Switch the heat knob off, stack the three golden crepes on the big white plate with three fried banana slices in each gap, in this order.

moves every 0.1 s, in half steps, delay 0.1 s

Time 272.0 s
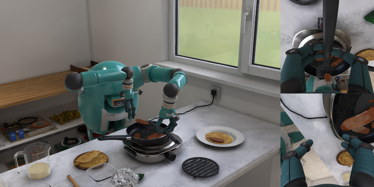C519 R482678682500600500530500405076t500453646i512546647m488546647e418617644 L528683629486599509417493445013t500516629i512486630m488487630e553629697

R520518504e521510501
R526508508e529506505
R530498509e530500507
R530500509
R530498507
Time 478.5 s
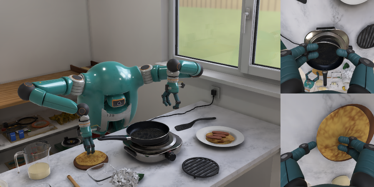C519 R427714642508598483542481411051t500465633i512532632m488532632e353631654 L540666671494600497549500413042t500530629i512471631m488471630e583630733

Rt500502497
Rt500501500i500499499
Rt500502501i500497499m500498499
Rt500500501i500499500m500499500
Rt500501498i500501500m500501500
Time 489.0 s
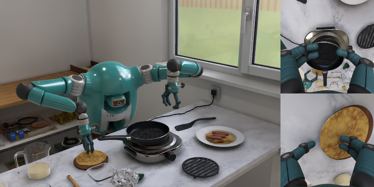C519 R426714645512596476541474413060t500461638i512538639m488538639e350631657 L540666671494600497549500413042t500530629i512471631m488471630e583630733

R501506496498500501500
R504510492497500499500
R504510492497500499500
R504506492
R503504491t500499500
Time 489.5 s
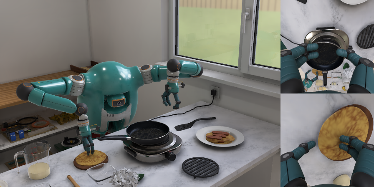C519 R427715644512596475541472413059t500462637i512538639m488538639e350631656 L540666671494600497549500413042t500530629i512471631m488471630e583630733

R503504491
R503502491500500500500
R504500492t500499501
R504498492503500501500t500499501
R503496495505500503500
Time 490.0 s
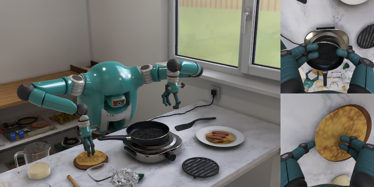C519 R428715642512596476541473413060t500461637i512538639m488538639e351632656 L540666671494600497549500413042t500530629i512471631m488471630e583630733

R503494495508500504500
R502492493508500504500
R504492492505500503500t500501500
R504494492505500503500t500502498i500498498m500498498
R503498495t500503499i500498500m500498500
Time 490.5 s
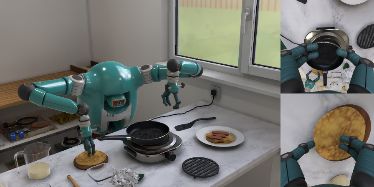C519 R428713640509598482542480411060t500460638i512538639m488538639e353631654 L540666671494600497549500413042t500530629i512471631m488471630e583630733

R501502496503500501500t500502498i500497496m500497496
Rt500502498i500499500m500499500
R501502497t500503500i500498500m500498500
R501502497t500506500i500496500m500496500
R503502495t500504500i500497499m500497499
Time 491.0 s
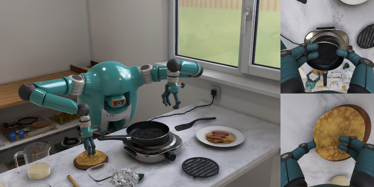C519 R429714639508598484542482411054t500464635i512535637m488535637e354631653 L540665671494600497549500413042t500530629i512471631m488471630e583630733

R503502495503500501500t500504499i500497498m500497498
Rt500503499i500498499m500498499
R501500496503500501500t500503499i500498499m500498499
R503500495t500502499i500498499m500498499
R503500495t500495499i500501496m500501496
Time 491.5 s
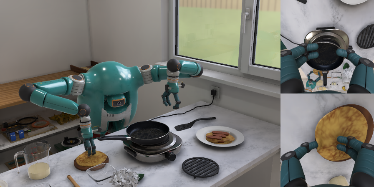C519 R429714638507599485542484411044t500470634i512531635m488531635e355632653 L540666671494600497549500413042t500530629i512471631m488471630e583630733

R501500497502500499500t500497497i500504500m500504500
R501498497t500499498i500502500m500502500
Rt500501496i500500497m500499497
R500500500t500500499i500499499m500500499
Rt500502499i500498499m500498499
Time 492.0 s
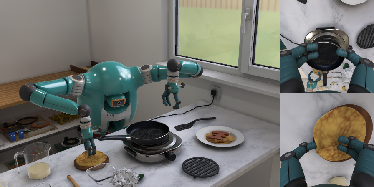C519 R430714637507599486542485411047t500468631i512532633m488532633e355632653 L540666671494600497549500413042t500530629i512471631m488471630e583630733

Rt500499500i500501500m500502500
Rt500501500i500499499m500499499
Rt500502500i500498499m500498499
Rt500504499i500496499m500496499
Ri500497499m500497499
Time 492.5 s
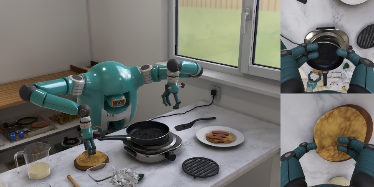C519 R429714638507599486542485411044t500469630i512530631m488531632e355632653 L540666671494600497549500413042t500530629i512471631m488471630e583630733

Rt500498499i500501499m500501499
Rt500497500
hold
hold
hold
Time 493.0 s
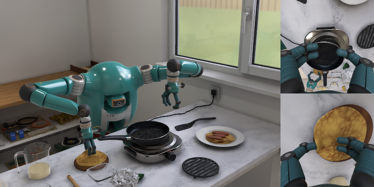C519 R429714638507599486542485411045t500468629i512530630m488531631e355632653 L540666671494600497549500413042t500530629i512471631m488471630e583630733

hold
hold
hold
hold
hold
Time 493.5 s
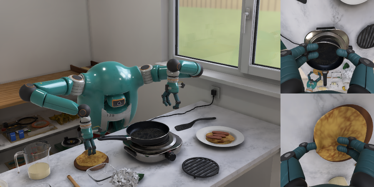C519 R429714638507599486542485411045t500468630i512530630m488531631e355632653 L540666671494600497549500413042t500530629i512471631m488471630e583630733

hold
hold
hold
hold
hold
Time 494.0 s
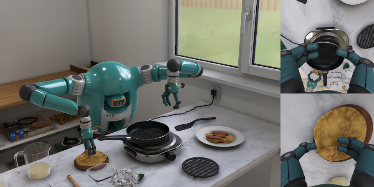C519 R429714638507599486542485411045t500468630i512531630m488531631e355632653 L540666671494600497549500413042t500530629i512471631m488471630e583630733

hold
hold
hold
hold
hold
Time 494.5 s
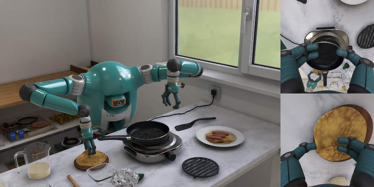C519 R429714638507599486542485411045t500468630i512531630m488531631e355632653 L540666671494600497549500413042t500530629i512471631m488471630e583630733

hold
hold
hold
hold
hold
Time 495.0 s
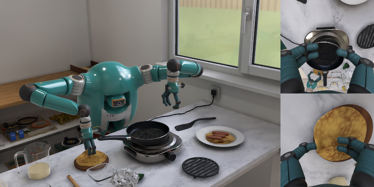C519 R429714638507599486542485411045t500468630i512531630m488531631e355632653 L540666671494600497549500413042t500530629i512471631m488471630e583630733

hold
hold
R500500500503500501500t500503500i500499500m500499500
R500502500503500503500t500505499i500498499m500497499
R501502502503500503500t500502500i500500501m500499500e505496496
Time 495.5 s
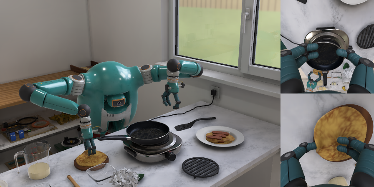C519 R429714638506599487542486410044t500469630i512530630m488530631e356632652 L540666671494600497549500413042t500530629i512471631m488471630e583630733

R499502503t500503500i500498500m500498500e506494498
R498502501503500501500i500497500m500497500
R500502500504500501500t500504500i500495500m500495500
R501502502504500501500i500495500m500495500
R499502503505500503500t500503500i500495500m500495500
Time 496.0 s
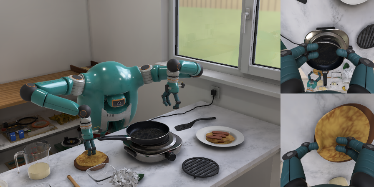C519 R429714638505599490542489410035t500474629i512526630m488526630e357631652 L540666671494600497549500413042t500530629i512471631m488471630e583630733

Ri500495500m500495500
Rt500506500i500495500m500495500
R501502502t500503500i500495500m500495500
R499502503t500506500i500495500m500495500
R499502503503500501500t500502500i500495500m500495500
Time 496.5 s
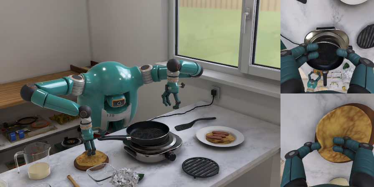C519 R429715639504600492543491410022t500479630i512519630m488519630e357631651 L540666671494600497549500413042t500530629i512471631m488471630e583630733

Rt500503500i500495500m500495500
R500500500500500500500t500503499i500495500m500495500
R498500501497500499500t500504499i500495500m500495500
R499500503497500499500t500504500i500495500m500495500
R501500502497500499500t500504500i500495500m500495500
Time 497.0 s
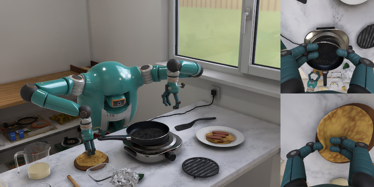C519 R429715639504600492542491410010t500484629i512512630m488511630e357631651 L540666671494600497549500413042t500530629i512471631m488471630e583630733

Rt500504500i500495500m500495500
Rt500504500i500495500m500495500
Rt500504500i500495500m500495500
Rt500504500i500495500m500495500
Rt500505500i500495500m500495500
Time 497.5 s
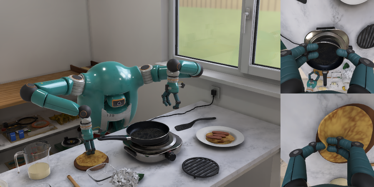C519 R429715639504600491542490410000t500489630i512505631m488505631e356631652 L540666671494600497549500413042t500530629i512471631m488471630e583630733

Rt500505500
Rt500502499i500498499m500498499
Rt500505496i500496497m500495497
Rt500507495i500494496m500494496
Rm500493496
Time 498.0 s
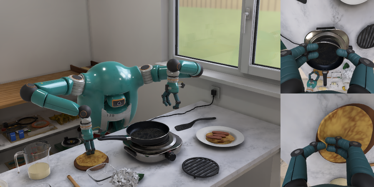C519 R429715639504600491542490410000t500490631i512503631m488504632e356631652 L540666671494600497549500413042t500530629i512471631m488471630e583630733

hold
hold
hold
hold
hold
